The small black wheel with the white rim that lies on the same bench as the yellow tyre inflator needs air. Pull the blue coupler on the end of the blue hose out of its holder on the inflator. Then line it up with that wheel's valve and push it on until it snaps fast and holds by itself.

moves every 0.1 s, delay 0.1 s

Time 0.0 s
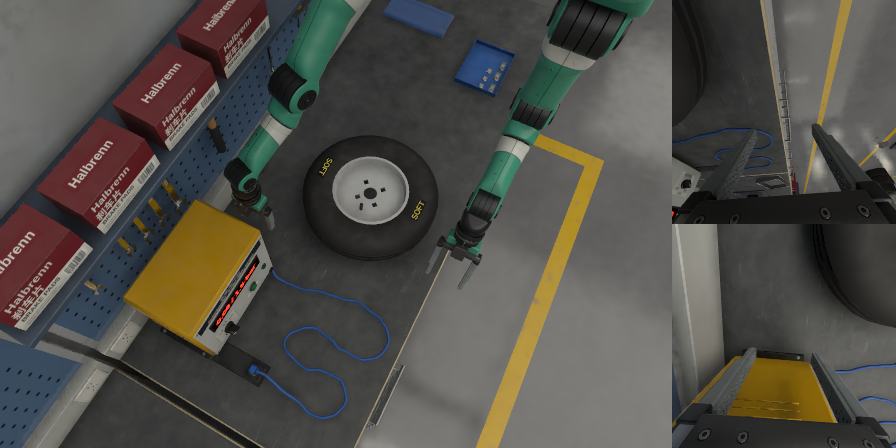C567 R450812389500600500588500452080e483708418 L574811345477588458588500452080e612720414

hold
R505500493500497500500 L496498494499500501500
R514499483500493500500 L491494484498500501500
R524498470500488500500 L485489471496500502500
R533496462500484500500 L480485462494500503500
R541496458500481500500 L477482457493500504500
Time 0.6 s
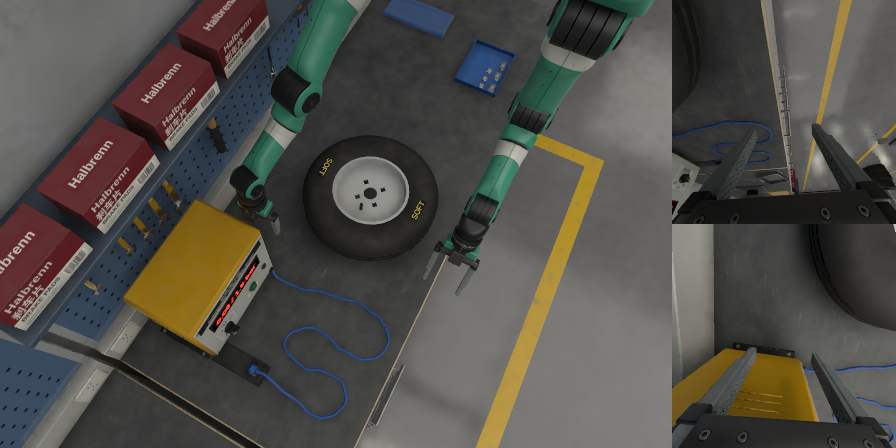C567 R458811379500600500594501465080e485707413 L569807336475585453588500452080e609721410

R548495457500479500500 L474479453493500504500
R551494456500479500500 L474476451493500504500
R553491454501478500500 L475474450492500504500
R551494468502481499500 L477476458493500504500
R547495476501482499500 L481479466494500503500
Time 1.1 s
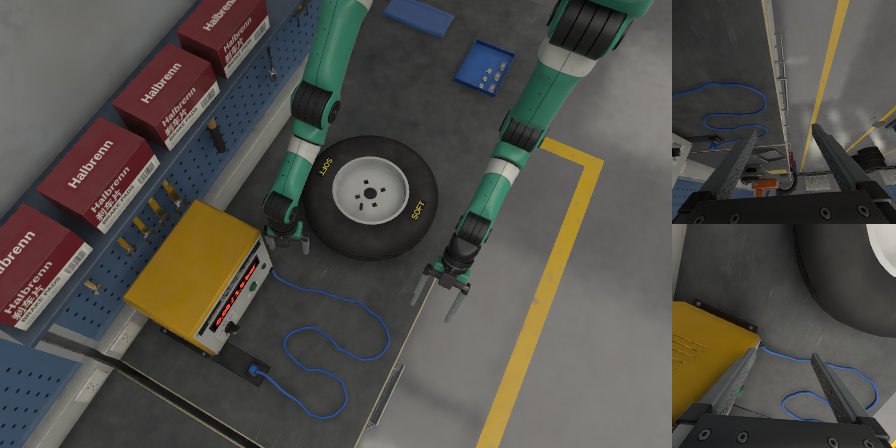C567 R477810364499600499600501491080e496706404 L560799318471579445588500453080e604722399

R534496484501488499500 L486484474496500503500
R520498492501493499500 L492491486
hold
hold
hold
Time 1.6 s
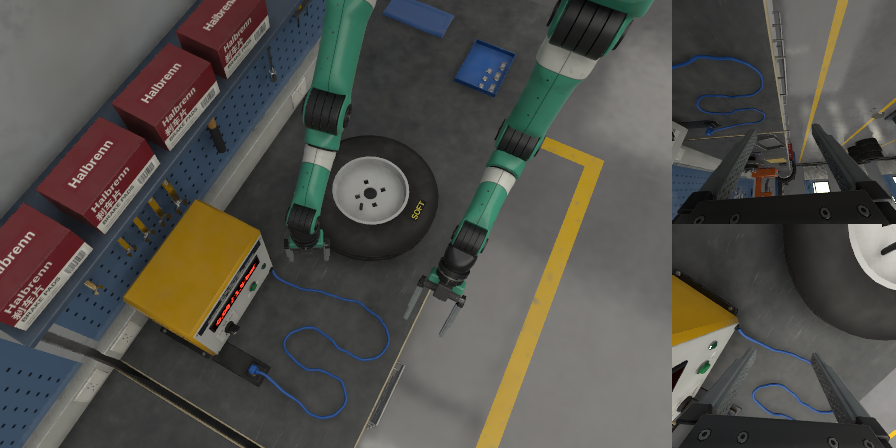C567 R486809360500600500600500503080e500704400 L556795312469576443588500453080e601722396

hold
B500500502
B500500508
B501501517
B502501526
B502501534
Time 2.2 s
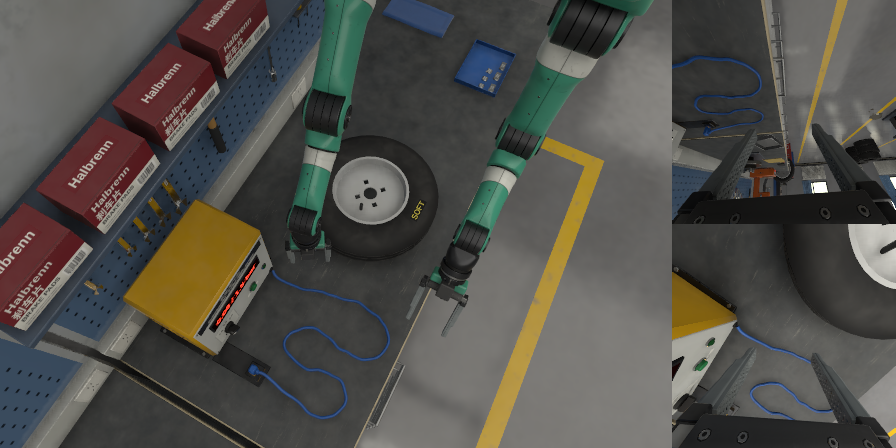C567 R488809357500600500600500506080e501704397 L559795311471576442590500455080e603722397

B502501541
B502501549
B503502557
B503502563
B504502569
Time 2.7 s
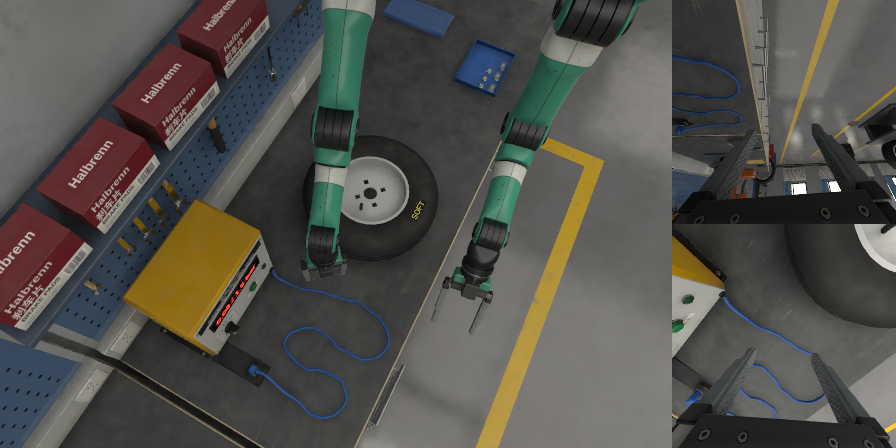C567 R500809345500600500597500522080e507704385 L578795312481576438596500471080e607722404

B504502574
B504503578
B504503582
B504503585
B505503587
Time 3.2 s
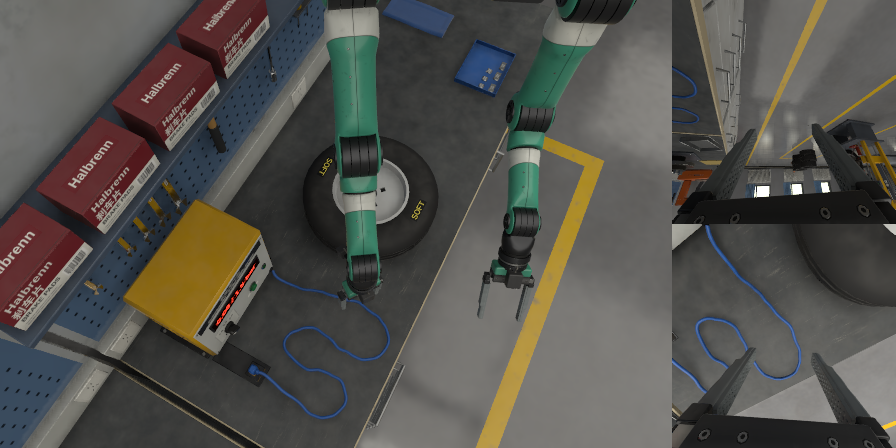C567 R527809328500600500586500551080e520704370 L611795320500576435600501501080e610722415

B505503587
B505503587
L500500500500500499500 B504503587
B504503586
B504503583
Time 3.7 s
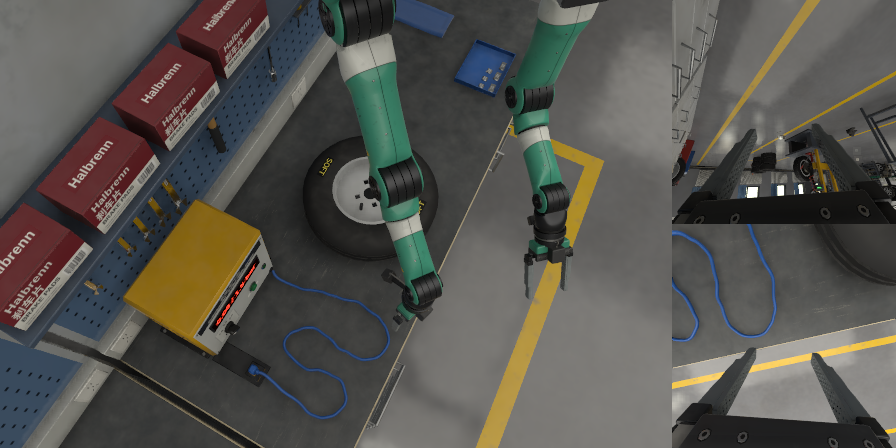C567 R558809320500600500566500575080e538704357 L641795338521576438595500532080e611722429

B504502579
B504502575
B504502571
B503502565
B503502559
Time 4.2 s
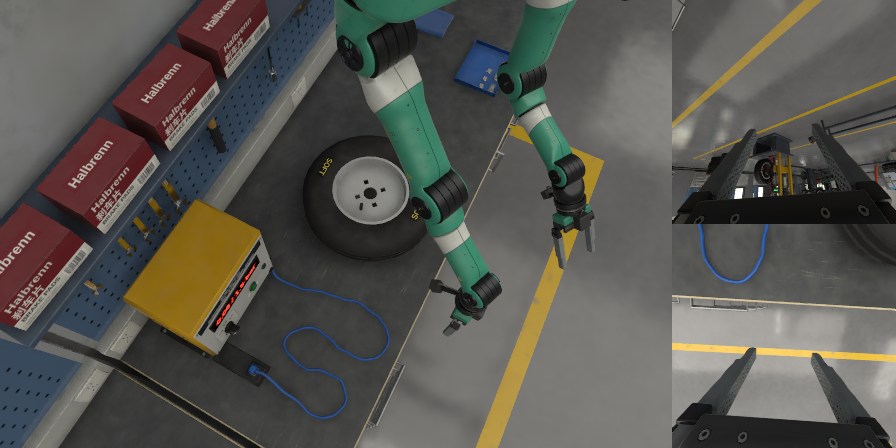C567 R583809320500600500546500589080e557704352 L659795358535576445584500554080e608722440

B503502552
B502502545
B502501536
B501501528
B501500520
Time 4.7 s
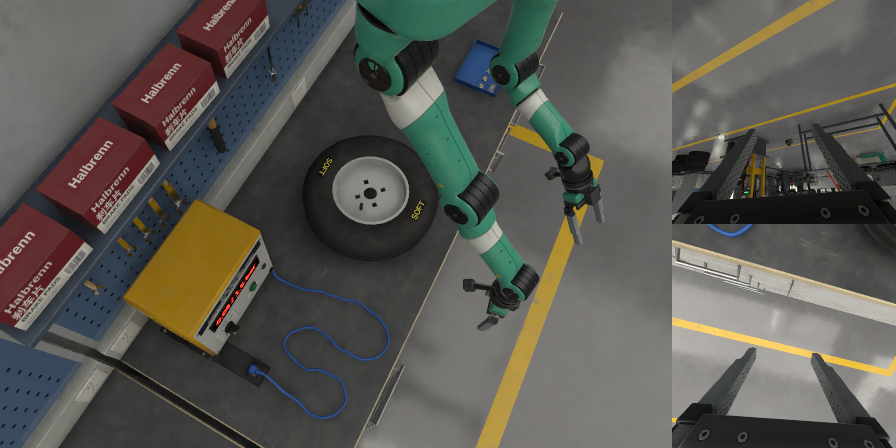C567 R600809325500600500531500595080e567704351 L669795374544576452574500567080e605722445

B501500511
hold
L500500500
hold
hold
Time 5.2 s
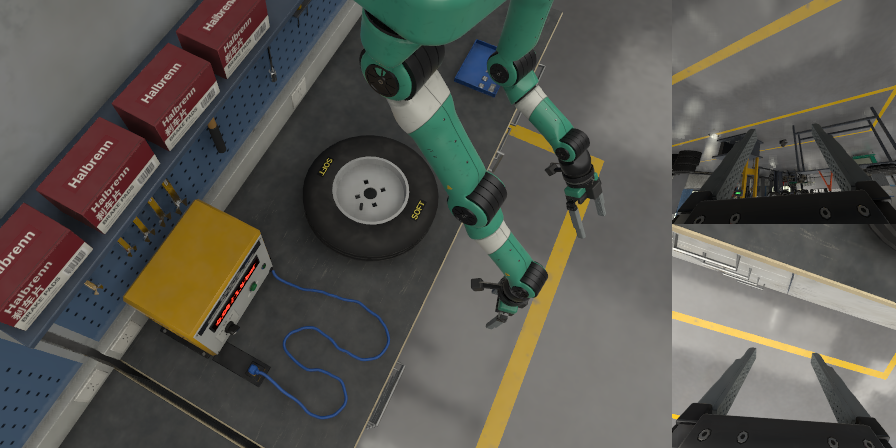C567 R603809325500600500529500596080e569704351 L670795377545576453572500569080e604722446

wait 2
R501501498500503498500
R503502493500508495500
R504503487499515492500
R506504479499523488500
R507504470498532483500
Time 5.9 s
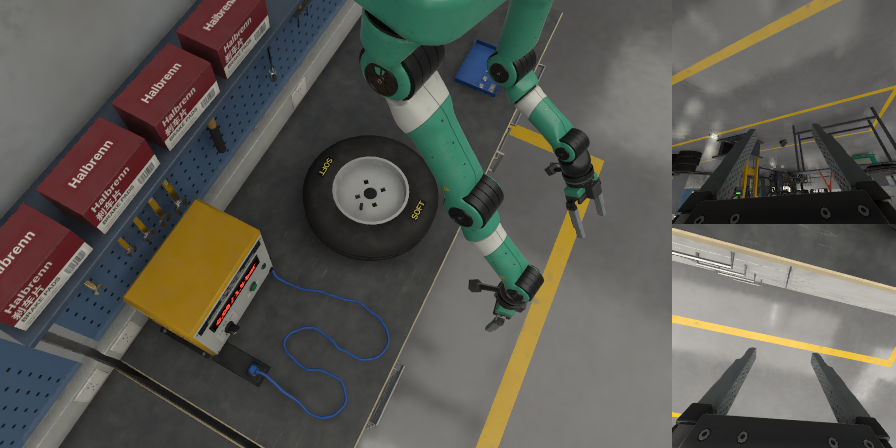C567 R604810322508600499542498591080e566705349 L670795377545576453572500569080e604722446

R505502459498540479500
R500499446497548475500
R491495434496556472500
R477490420495564469500
R456485409493571467500
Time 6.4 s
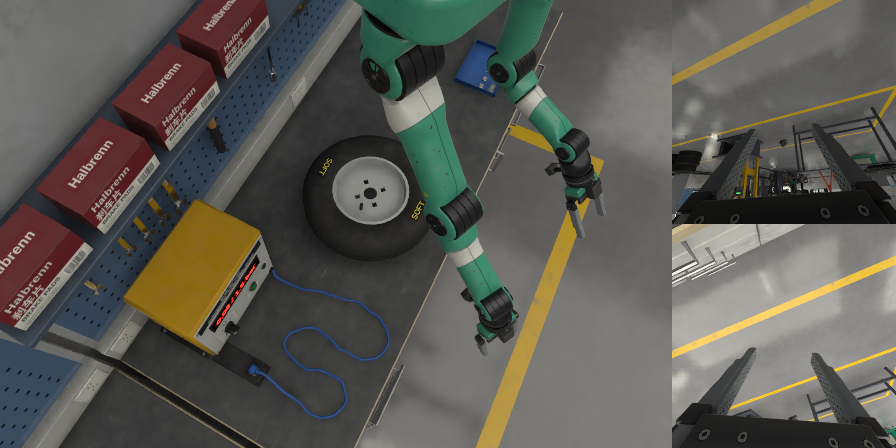C567 R603809299536591479587475542080e555708345 L670795377545576453573500569080e604722446

R429479402491578464500
R397474403488584462500
R363471414485590461500
R331469434480594461500
R322450442472594460500
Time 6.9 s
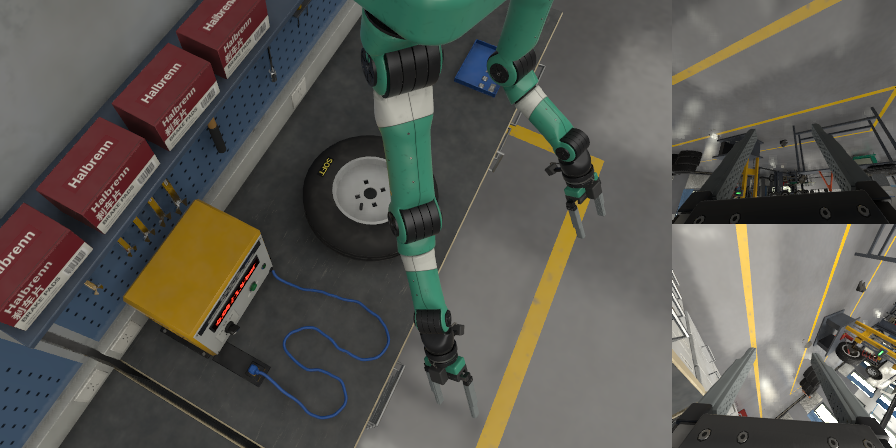C567 R559798260518564425550429451080e538713346 L670795377545576453573500569080e604722446

R328422448463590459500
R340401457454587460500
R346401484451585461500
R355417519451583462500
R370437548453581464500
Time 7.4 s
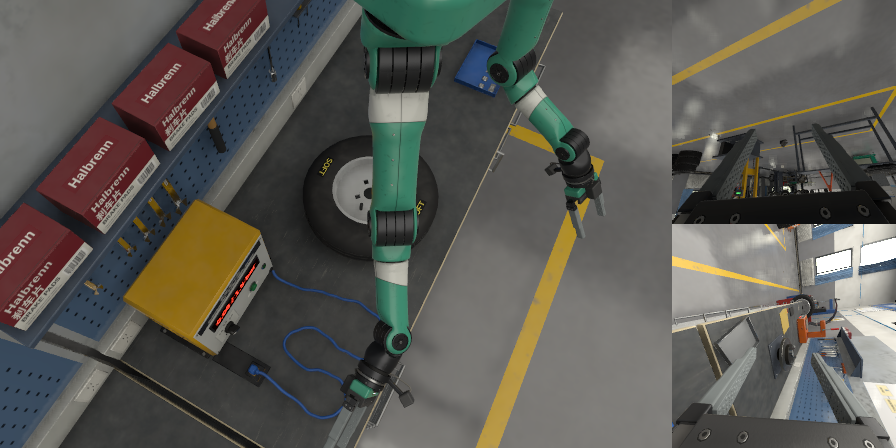C567 R490763246437526427454412508080e530710340 L670795377545576453573500569080e604722446

R391455564456577465500
R415470568459572466500
R439482565462566467500
R461492559466560468500
R480498550470555469500
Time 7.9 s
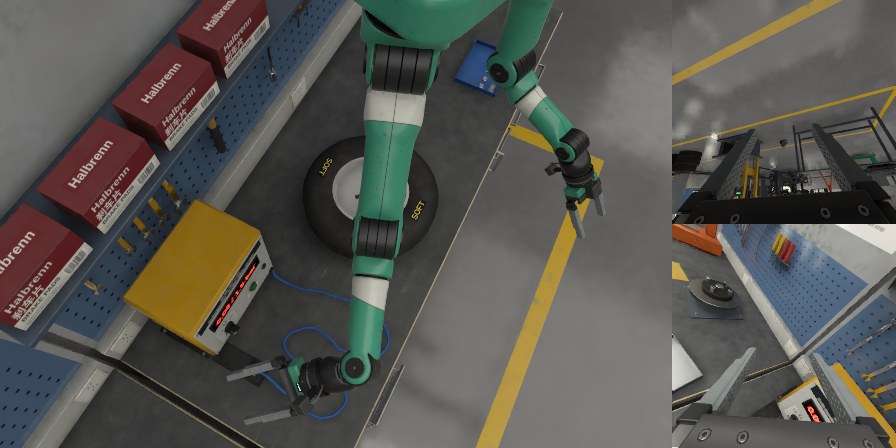C567 R454751273411544493477466591080e521704333 L670795377545576453573500569080e604722446

R495500539474548470500
R505499528478542472500
R511497519481536474500
R514495512485530477500
R515493507488524480500
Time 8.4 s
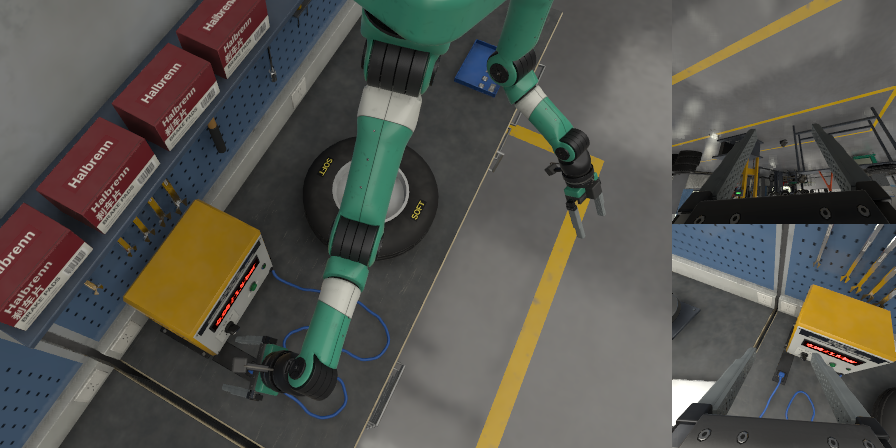C567 R455750285441578520529497596080e511699328 L670795377545576453572500569080e604722446

R514492503490518484500
R512493501493513487500
R508495501495509491500
R505497500497505494500
R502498500
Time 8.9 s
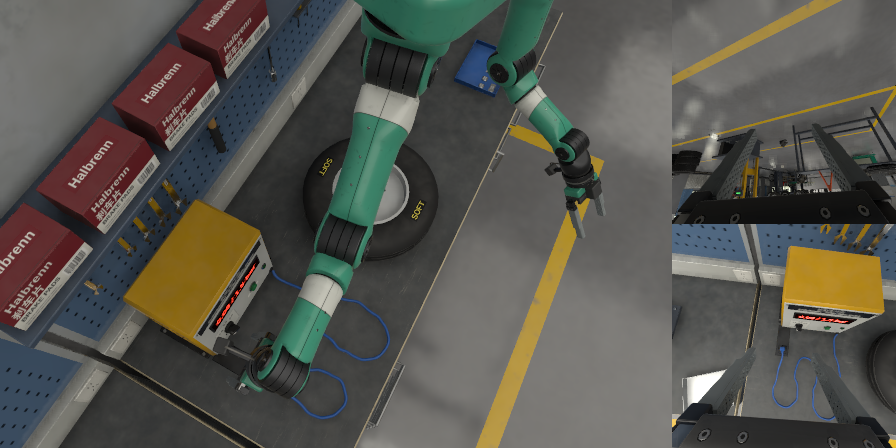C567 R459748286461590521547500588080e507696327 L670795377545576453572500569080e604722446

R501499500500501499500
hold
hold
hold
R500501500 L500501500
R500503500e500503500 L500503500e500503500
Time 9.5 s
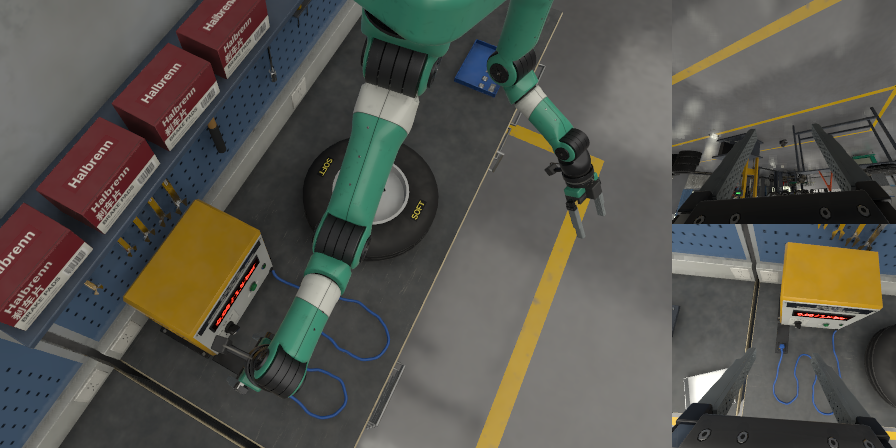C567 R459747286462590521548500588080e507696327 L670795377545576453572500569080e604722446

R500508500e500508500 L500508500e500508500
R500514500e500514500 L500513500e500514500
R500519500e500520500 L500519500e500520500
R500524500e500524500 L500524500e500524500
R500529500e500527500 L500529500e501526499
